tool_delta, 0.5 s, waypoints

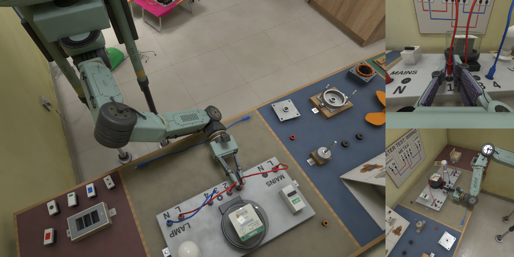R 120 763 246, 35 8 -93, -93 -2 -36, 13. Base. Camera 836, -3 86 50, 100 4 0

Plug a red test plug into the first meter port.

R490500501500501500487 B500500500
